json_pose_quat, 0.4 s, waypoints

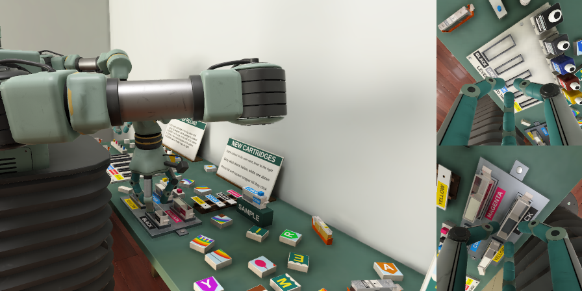R 323 -86 52, 10 8 -99, -99 3 -10, 35, tips 0 -26 146, 22 12 145, -22 12 146. L 396 383 129, 0 0 -100, 100 -2 0, 17, tips 0 16 147, 14 -8 147, -14 -9 146. Base. Camera 42 -746 390, 56 79 -26, 82 -56 5
{"right": {"position": [0.323, -0.086, 0.052], "rotation": [0.063, -0.696, 0.715, -0.006], "gripper": 0.035, "thumb": [0.000, -0.026, 0.146], "index": [0.022, 0.012, 0.145], "middle": [-0.022, 0.012, 0.146]}, "left": {"position": [0.396, 0.383, 0.129], "rotation": [0.001, 0.712, 0.702, 0.000], "gripper": 0.017, "thumb": [0.000, 0.016, 0.147], "index": [0.014, -0.008, 0.147], "middle": [-0.014, -0.009, 0.146]}, "base": [0.000, 0.000, 0.000]}

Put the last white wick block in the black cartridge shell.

{"right": {"position": [0.320, -0.086, 0.056], "rotation": [0.065, -0.696, 0.715, -0.006], "gripper": 0.037, "thumb": [0.000, -0.026, 0.147], "index": [0.023, 0.013, 0.147], "middle": [-0.023, 0.013, 0.147]}, "left": {"position": [0.395, 0.382, 0.129], "index": [0.014, -0.008, 0.146], "middle": [-0.014, -0.008, 0.146]}}
